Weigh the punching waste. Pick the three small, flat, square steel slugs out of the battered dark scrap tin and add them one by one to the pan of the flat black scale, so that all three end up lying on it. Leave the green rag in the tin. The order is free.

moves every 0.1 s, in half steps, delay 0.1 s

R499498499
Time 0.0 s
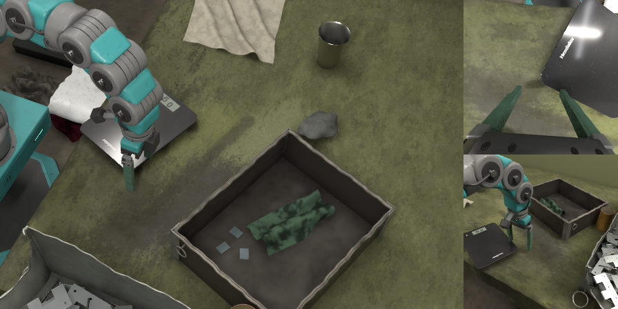C555 R475830466500600500535500594080e425749499

R497494500
R497486500e500486500
R497480500e500478500
R499484499e500484500
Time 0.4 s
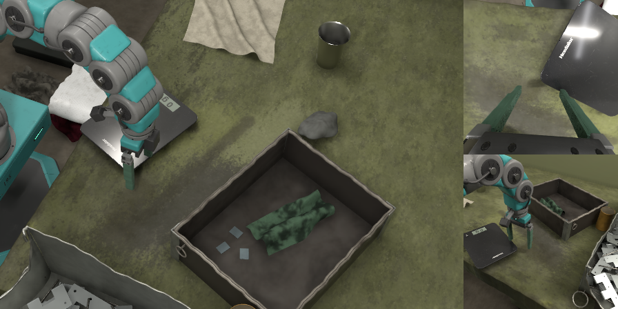C555 R474827466500600500535500594080e425747499

hold
R499498501
hold
hold
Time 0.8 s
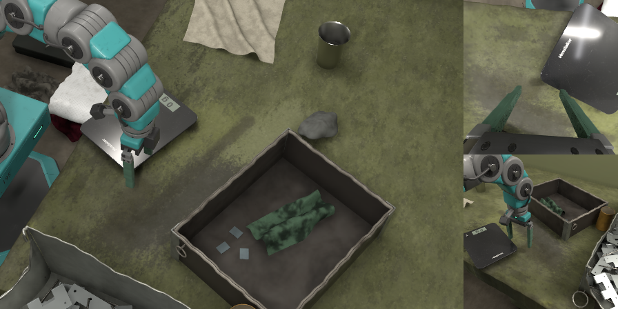C555 R474826466500600500535500594080e425746499

hold
R503480494500500497494
R509460490498498496488
R526444477497496492500
R543434464495492488482
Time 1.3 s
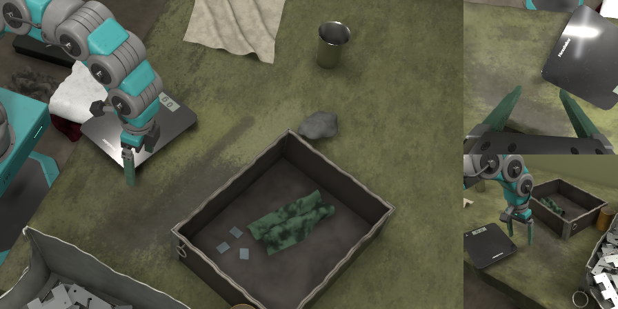C555 R476821464502600499534500594076e425744497

R556436453496490483500
R565438445495488479493
R572444441493488475500
R576452439493486475494
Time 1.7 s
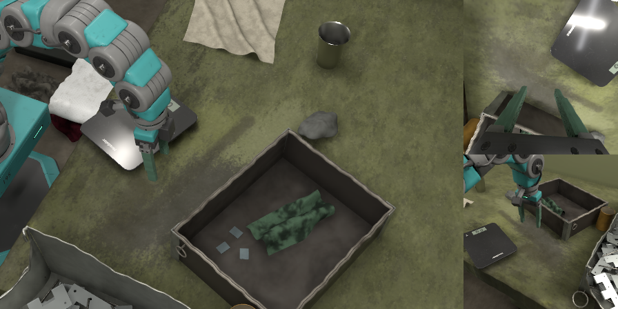C555 R491805452517598496525500597056e428745486

R577460438494484473500
R580470435494484471494
R581480433494486471500
R583492432494486471494
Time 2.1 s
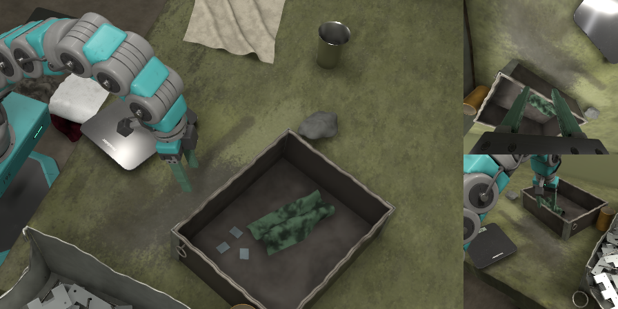C555 R506799441533594495515499599044e435753472

R581510433496486472500
R577528438497486476500
R565552448498488485500
R552570460498490490500
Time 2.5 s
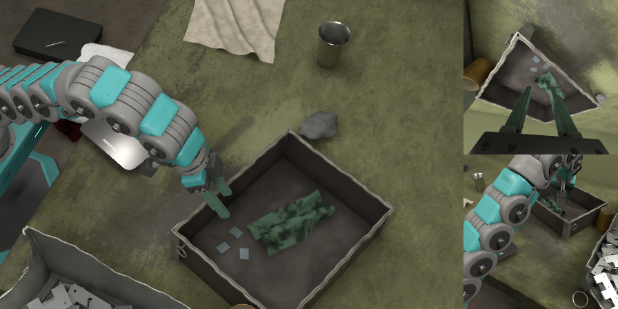C555 R523803427548588498505499600038e444767458

R533566476500492497500
R518550486499496501500
R507528495
R500508500
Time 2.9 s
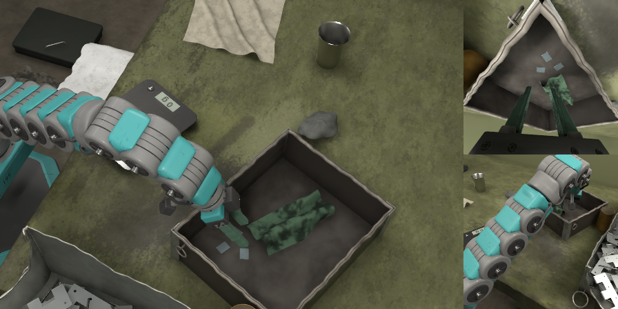C555 R529816422549587500500500600038e447773455

hold
hold
hold
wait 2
R499496501
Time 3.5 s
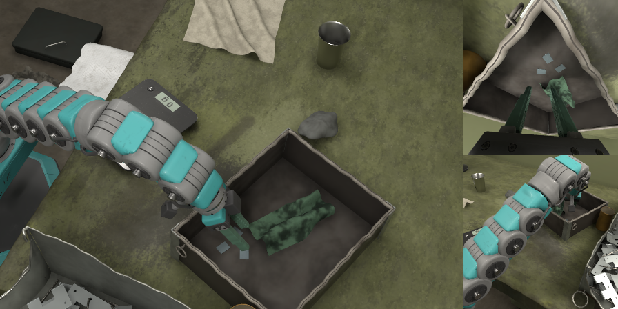C555 R529817422549587500500500600038e447772455

hold
hold
hold
R503514500499502504500
R506532500500508508500
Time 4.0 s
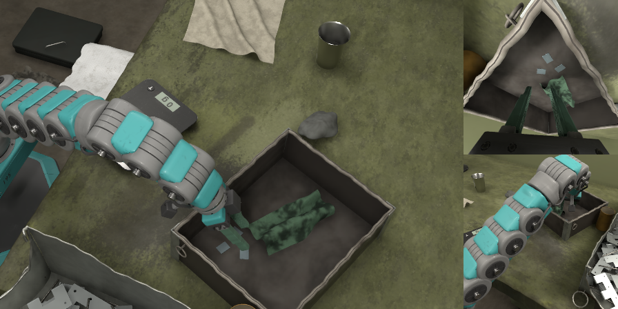C555 R529817422548588499501500600038e448773455

R507546501502512513500
R507552501501514517500
R506548500501514514500
R503538500501510511500
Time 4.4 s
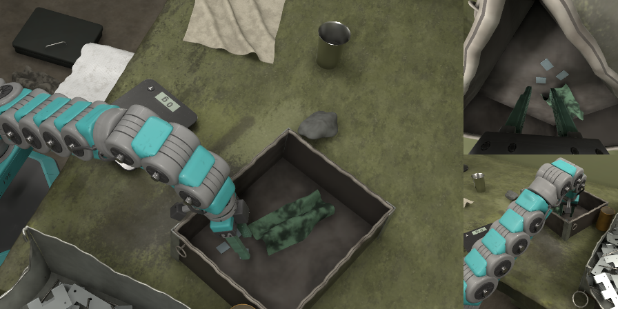C555 R531829422537593496511500599038e456781455

R499526499
R500522500500502503500e510502507
hold
hold
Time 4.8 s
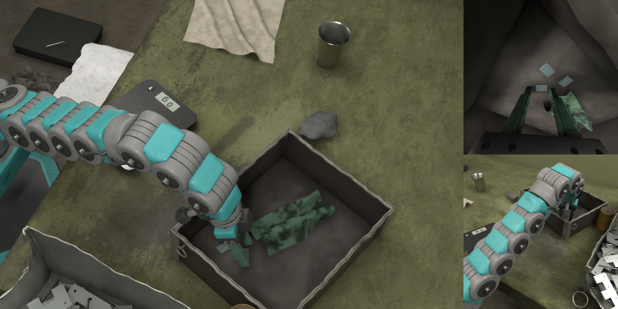C555 R531832421535594496513500599038e458782456

hold
hold
R499500501
hold
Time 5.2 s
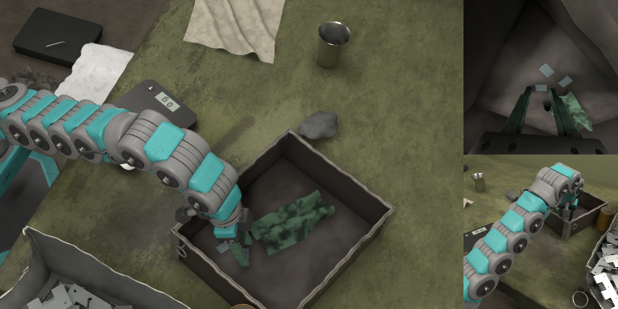C555 R531833422535594496513500599038e458782456

R499498501500500500462
hold
hold
hold
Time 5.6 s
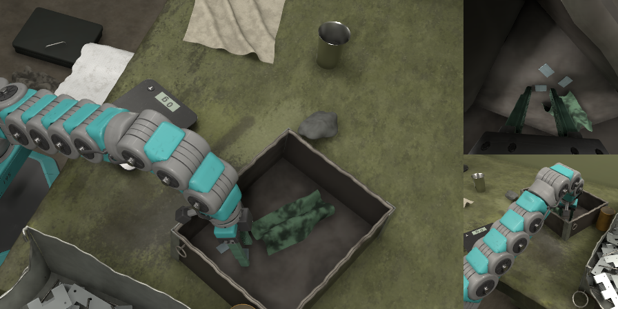C555 R532833422535594496513500599036e458783456

hold
hold
hold
hold
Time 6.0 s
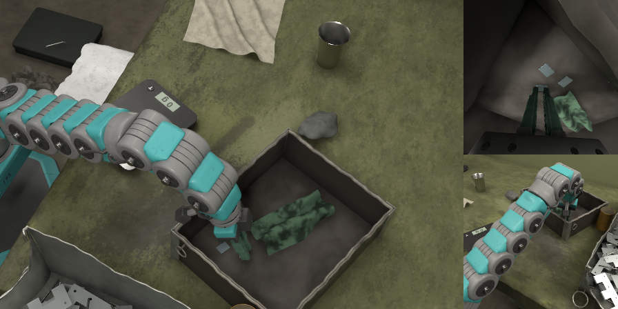C555 R531833422535594496513500599001e458783456

hold
hold
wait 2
R499486501500500497540
R499470501500500494500
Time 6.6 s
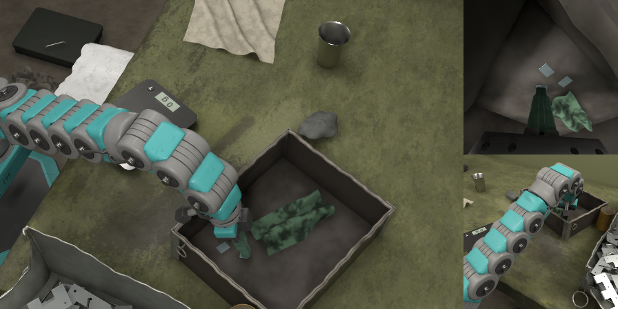C555 R532832422535593496513500599000e457782456

R496452502500500492500
R492446500498500490500
R485454502497500492500
R480464504
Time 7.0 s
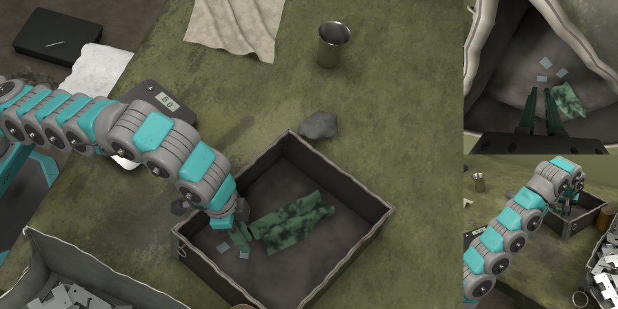C555 R529821422542591494513501599027e453775458

R485478502
hold
hold
hold
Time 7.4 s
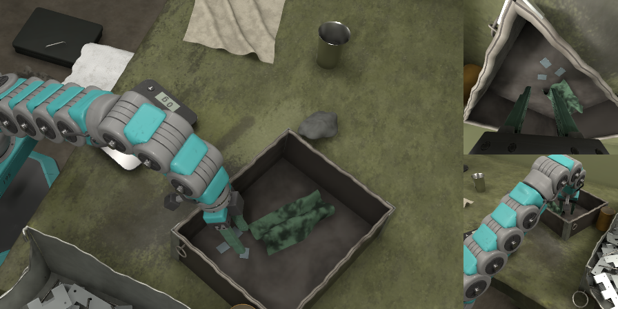C555 R528820422542591494513501599040e451773458

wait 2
R503518503501498501497
R509538502502498504497
R510550501502496510500
R507548501501496511500
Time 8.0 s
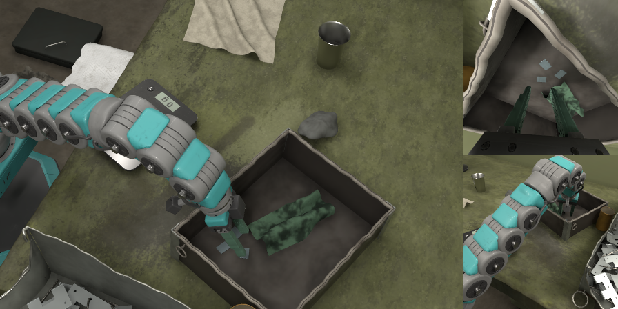C555 R530825422539592496512500599040e455778457

R504536501500498508500
R500520503
R499512501
hold
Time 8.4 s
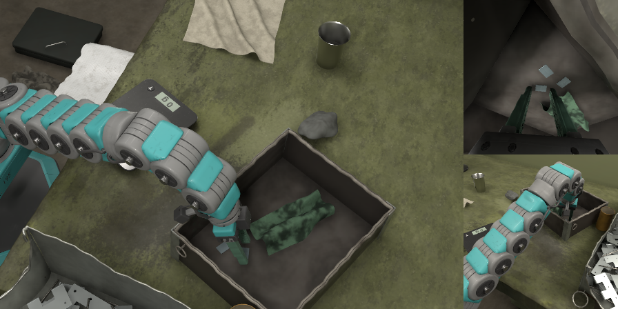C555 R530833422534594497510500599037e457781456

hold
R500498500
R499500501
hold
hold
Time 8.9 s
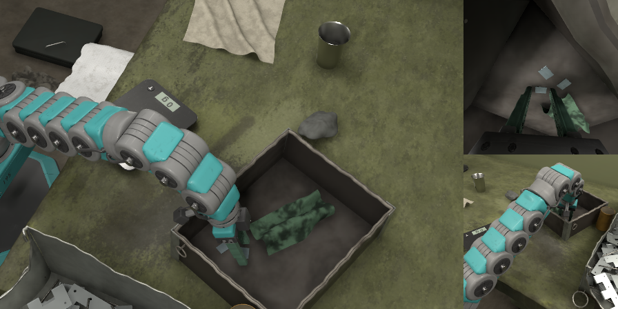C555 R530833422534594496510500599037e457781456

R500500500500500500463
hold
hold
hold
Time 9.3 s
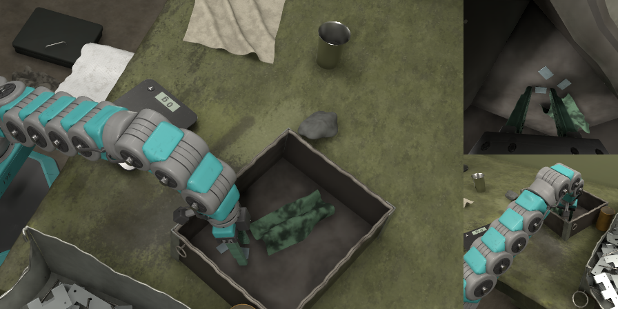C555 R530833422534594496510500599034e457781456

R500500503
hold
hold
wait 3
Re513508506
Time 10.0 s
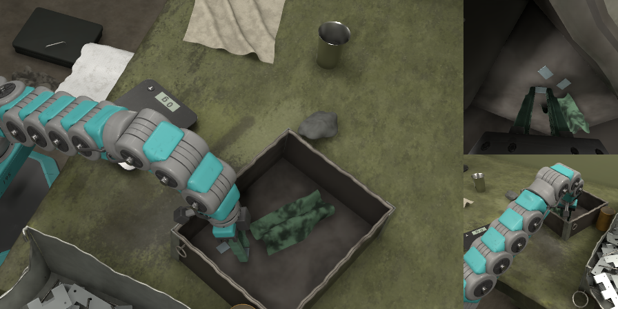C555 R531833422534594496510500599022e457781456

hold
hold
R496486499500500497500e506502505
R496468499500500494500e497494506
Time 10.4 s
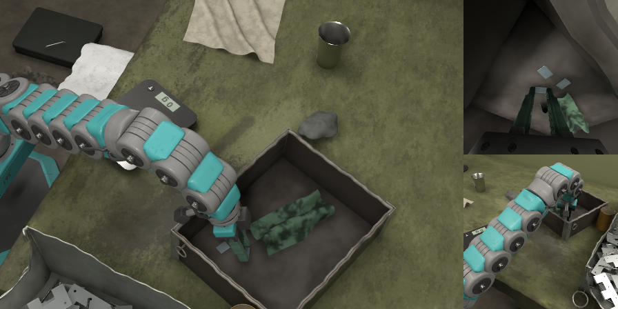C555 R531832422535594497510500600023e458781458

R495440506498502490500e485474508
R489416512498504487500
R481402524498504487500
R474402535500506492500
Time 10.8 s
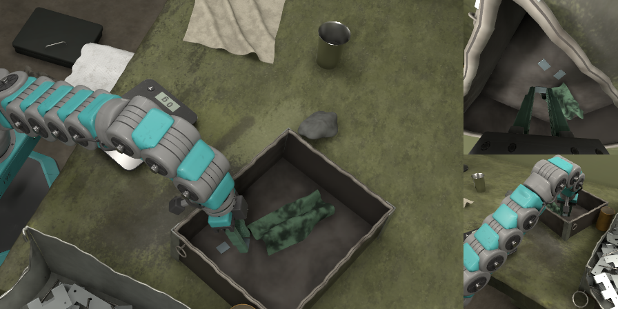C555 R528816425543590495512500599024e452771462

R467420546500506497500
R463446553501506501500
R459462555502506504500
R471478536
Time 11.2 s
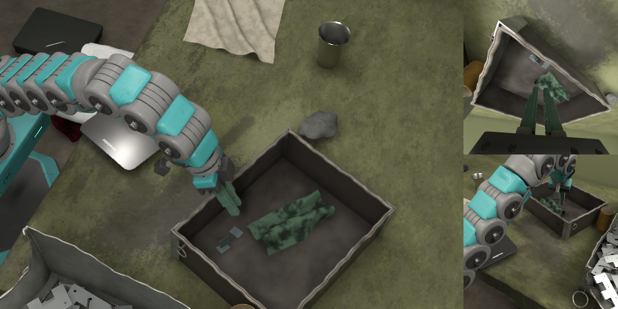C555 R521803436543590493517500599000e442757472

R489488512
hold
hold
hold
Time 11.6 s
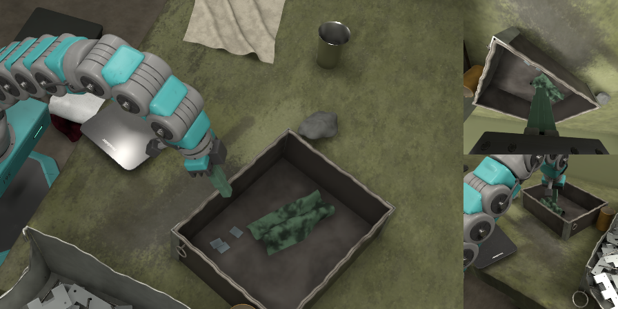C555 R520802437543590493517500598000e441756473

hold
R497502497500506500538
R494506492500514503500
R492508490500524503500
R492512490500530503500
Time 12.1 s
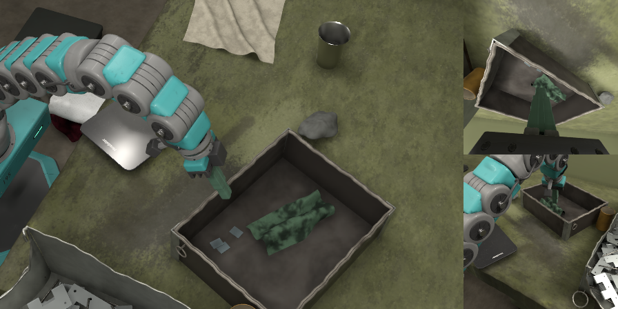C555 R519803436541591490525500597000e441756475

R491510489502532504500
R491508489502534504500
R492510488502536504500
R492508490502536504500
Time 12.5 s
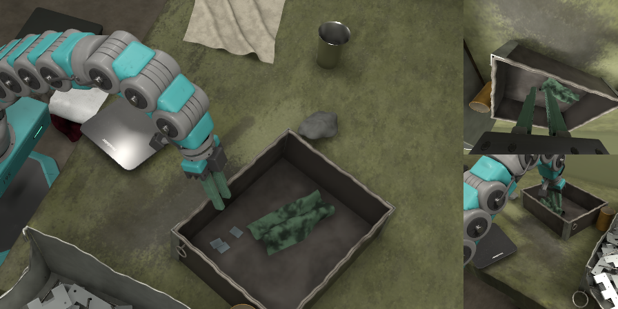C555 R517806433533592480551500586032e444756477

R492510490503536503500
R491510489504536504500
R488510489504534504500
R491510489503532503500
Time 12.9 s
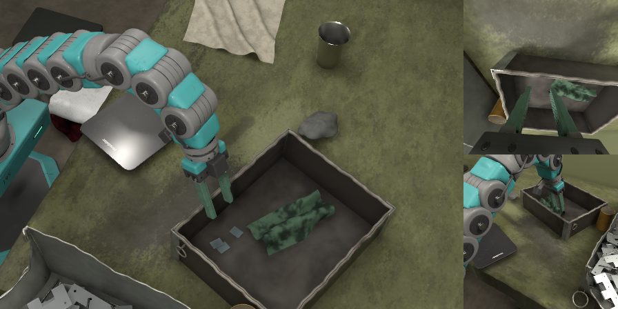C555 R516808431525594476570500571038e448759478

R492508490501528501500
R492510490502520504500
R493508496501510501500
R499502499500504500500
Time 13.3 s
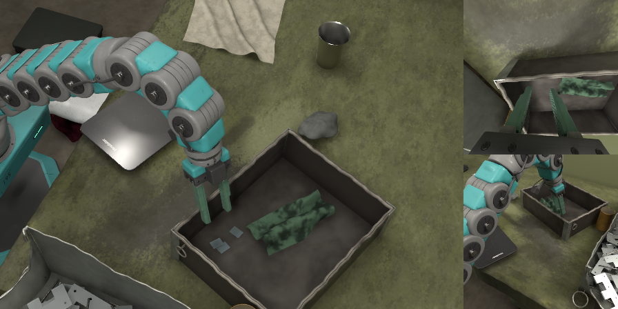C555 R515811429519594473582500558038e451762477

R496494502
hold
hold
hold
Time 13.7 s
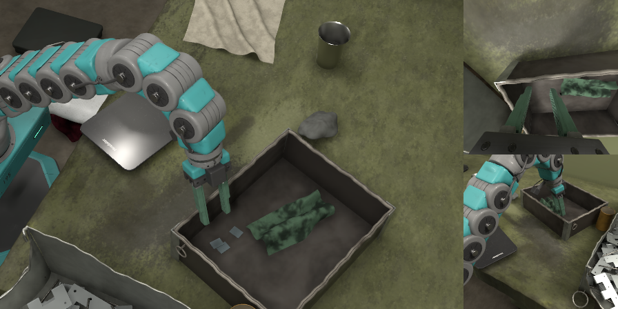C555 R514811429519594473582500557038e452762478

R501518499501500501500
R503540494506500503500
R505564491510500507500
R507578490515500511500
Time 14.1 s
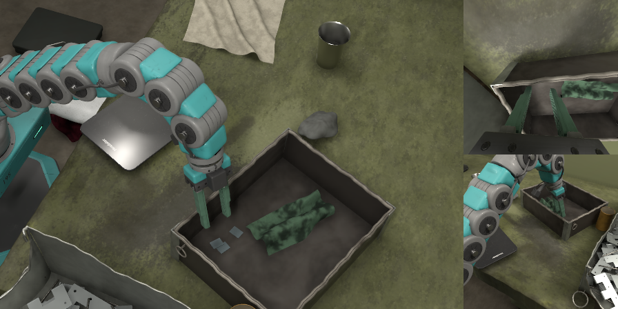C555 R515817428517595475582500557038e454766475

R505574491513500509500
R504558493509500505500
R500532497504500501500
R499520499
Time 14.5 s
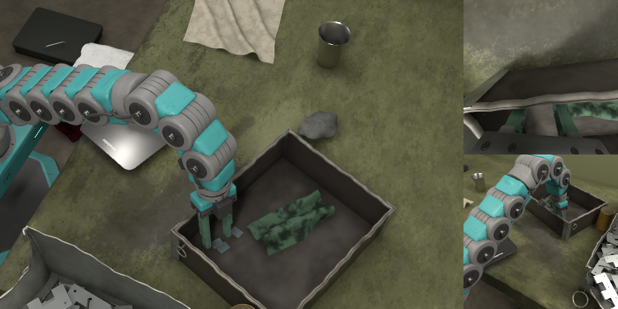C555 R516832427511598484582500557038e458773470

R497510500
hold
R499500501501500501500
R499500501501500501462
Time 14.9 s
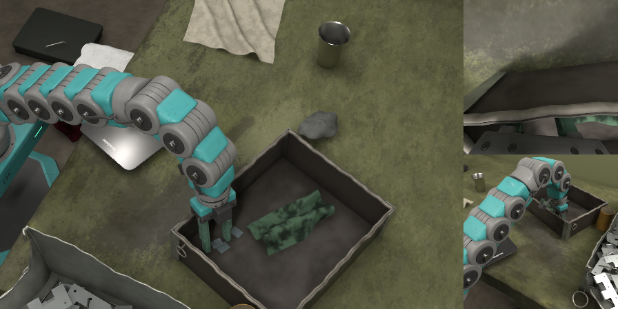C555 R516833427511598484582500557038e458773470

hold
hold
hold
hold
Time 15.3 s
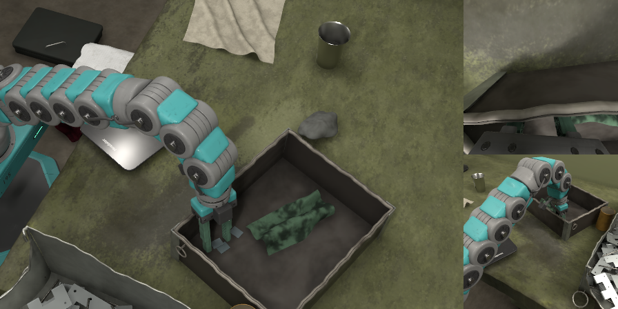C555 R516833426511598484582500557024e458774469

hold
hold
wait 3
R499482499497500497500
R499460499494500495500
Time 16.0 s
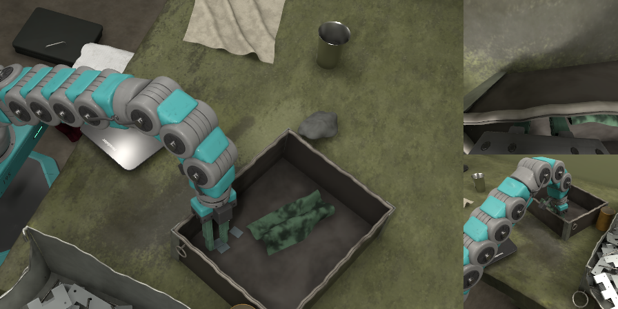C555 R516833427511598484582500557023e458773470

R496432502488500492500
R496414504485500489500
R492402512485498489500
R488400519485498489500
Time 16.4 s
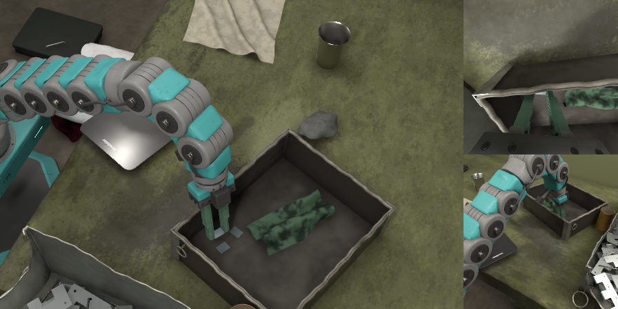C555 R516818427517595476582500557023e453764476

R478408537490500493500
R465426557496500499500
R454458575503498503500
R447480586509498505500
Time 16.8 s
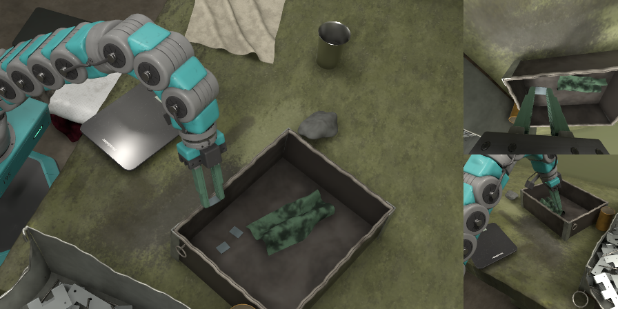C555 R510800437522593470582500558023e443751487

R445500591510500507500
R448512591510500509500
R448518591510498509500
R448522588512498508500
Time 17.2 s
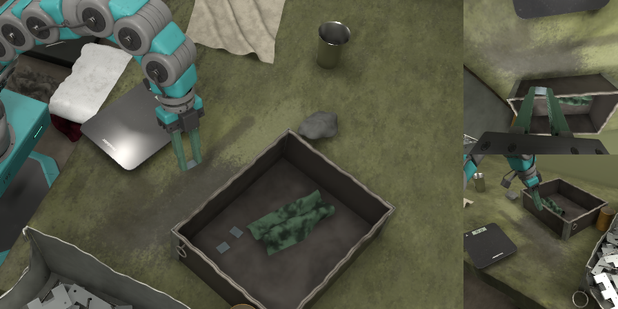C555 R498801456518595475581500558023e430743500

R448528588510498507500
R449534586510498507500
R449540586510498509500
R449540583510498509500
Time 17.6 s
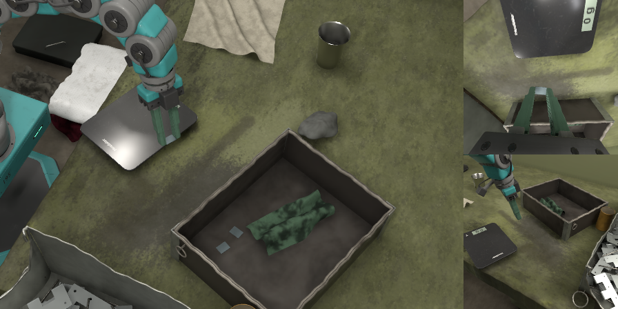C555 R486810478513598483580500560023e420740511

R452546581510500507500
R453550579510500507500
R456550573510500507500
R462550563509498505500
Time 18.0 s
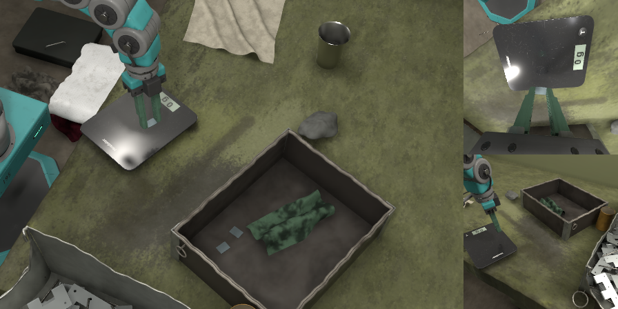C555 R476820493509599488580500560023e412740519

R471542547506498505500
R480532528
R489524515
R495514506503500500500
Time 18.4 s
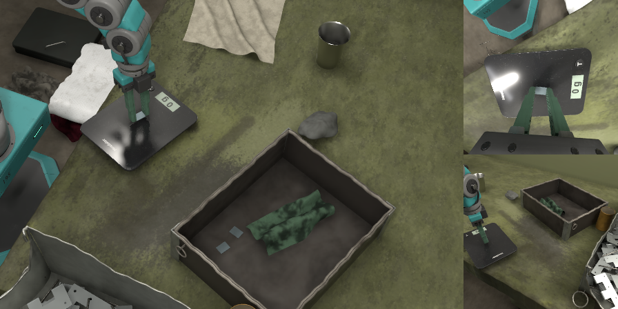C555 R471829502506599491580501561023e410742523

R500506500
hold
hold
R499498499
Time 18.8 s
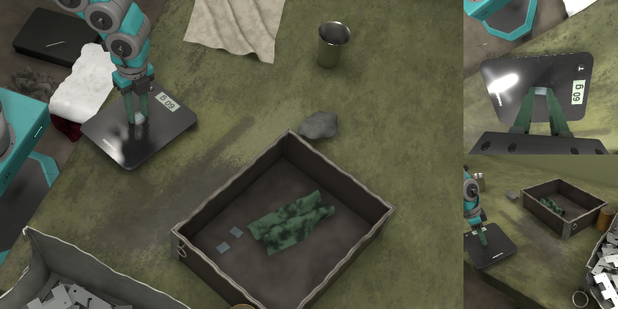C555 R471830503506600492580500561023e411742523

hold
hold
hold
R498500496
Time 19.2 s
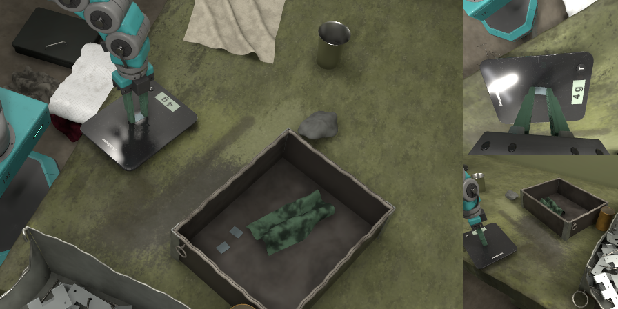C555 R471830503506600492580500561023e410742523

hold
hold
hold
R499500499500500500515
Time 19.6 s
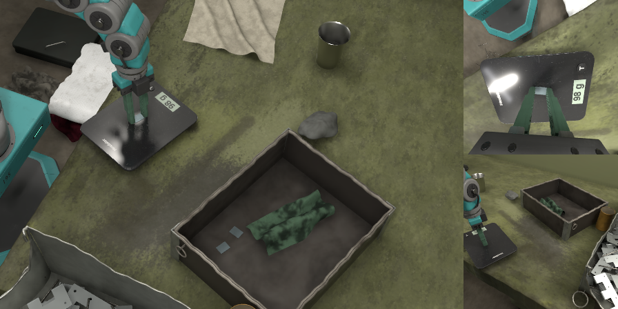C555 R471830502506600492580500561023e410742523

hold
hold
hold
hold
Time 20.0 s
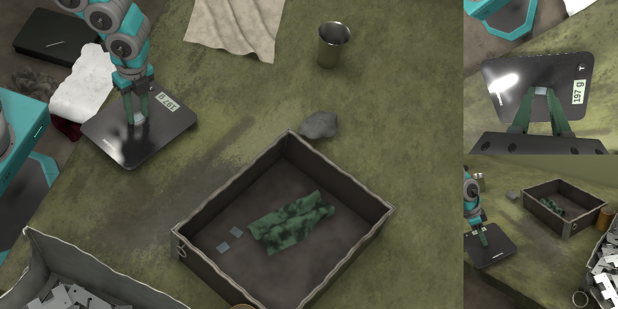C555 R471830502506600492580500561035e410742523

R500500500
hold
hold
hold
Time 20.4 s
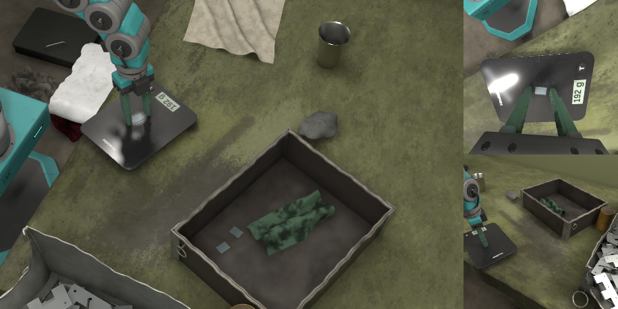C555 R471830502506600492580500561037e411742523

hold
R503484494
R508466485
R517450467497500497500
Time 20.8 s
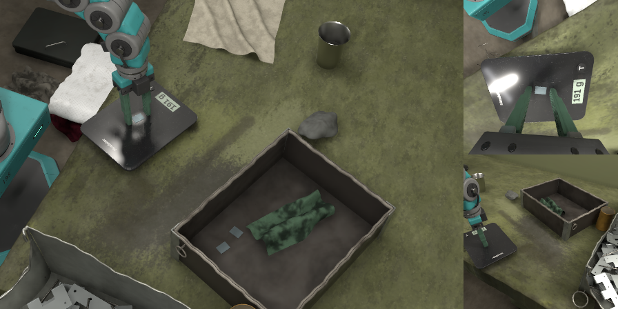C555 R472826501506599492580500561038e411741522

R526444450496500496500
R536440436494500495500
R543444425493500496500
R545448422491498495500
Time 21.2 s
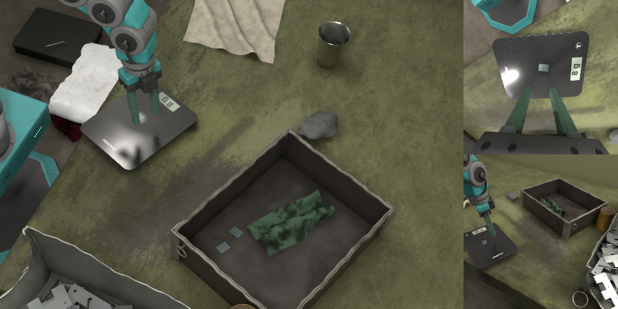C555 R478815490509599489580500560038e416739515

R548452419491498492500
R546458415491498492500
R548462414491498492500
R551464414488498492500
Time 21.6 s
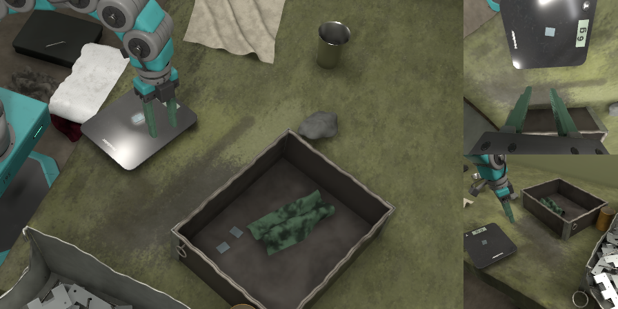C555 R491804471514598483579500562038e425741504

R551470414488498492500
R549474412490498491500
R550480411490498491500
R553486411490498491500
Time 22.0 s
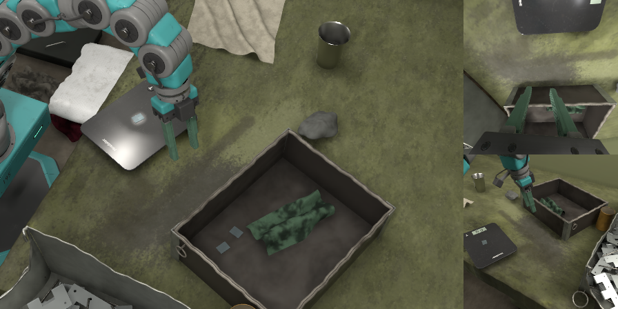C555 R501799454518596477578500563038e436746494

R553498408490500491500
R550512411490500491500
R549528415493498493500
R540550431
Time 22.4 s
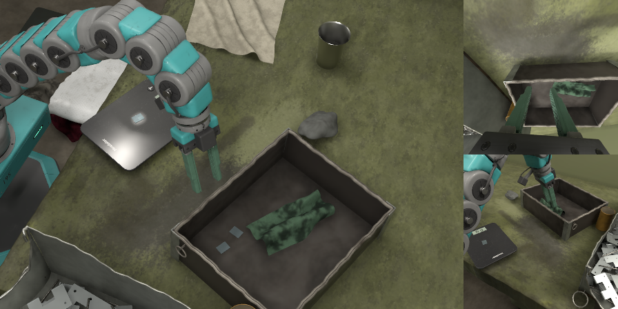C555 R514801433524593472577500563038e449758481

R531568450500498500500
R517564472504500504500
R506550487504500504500
R501530496503500503500
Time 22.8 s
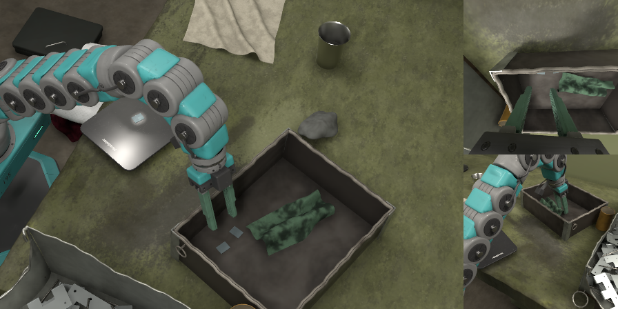C555 R519814426522594474577500564038e454766474

hold
hold
hold
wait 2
R499500501
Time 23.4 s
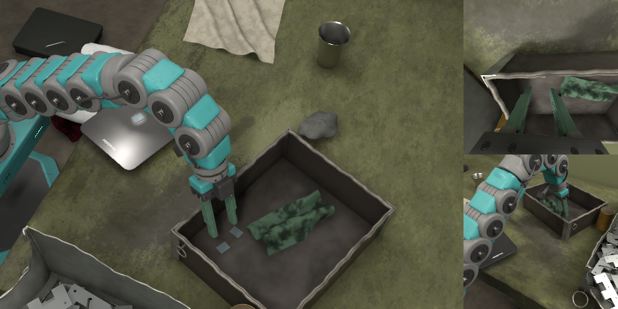C555 R518816426521594475577500563038e455767474

hold
hold
R497496500
hold
R497500500
